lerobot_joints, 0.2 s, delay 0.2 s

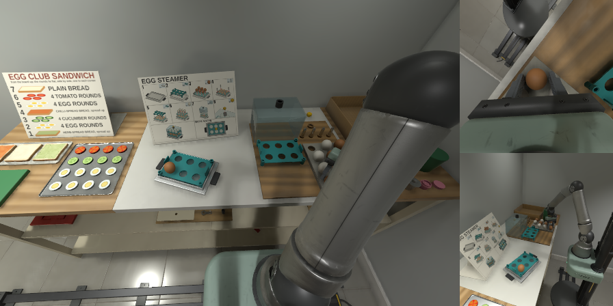R joints 26 22 -16 116 8 55 -2, 351 -252 50, -15 15 -98, 71 70 0, 51. Torso joints 478. Base. Head -2 49. Camera 10 147 626, 65 -3 -76, -4 -100 0
{"j1.pos": 26.4, "j2.pos": 22.3, "j3.pos": -15.7, "j4.pos": 115.8, "j5.pos": 8.0, "j6.pos": 55.1, "j7.pos": -1.5, "grip.pos": 47, "t1.pos": 478.3, "forward.pos": 0.0, "left.pos": 0.0, "turn_left.pos": 0.0, "pan.pos": -2.4, "tilt.pos": 49.3}

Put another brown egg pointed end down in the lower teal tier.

{"j1.pos": 26.3, "j2.pos": 22.1, "j3.pos": -15.8, "j4.pos": 115.7, "j5.pos": 8.0, "j6.pos": 55.4, "j7.pos": -1.4, "grip.pos": 35, "t1.pos": 478.3, "forward.pos": 0.0, "left.pos": 0.0, "turn_left.pos": 0.0, "pan.pos": -2.5, "tilt.pos": 49.2}
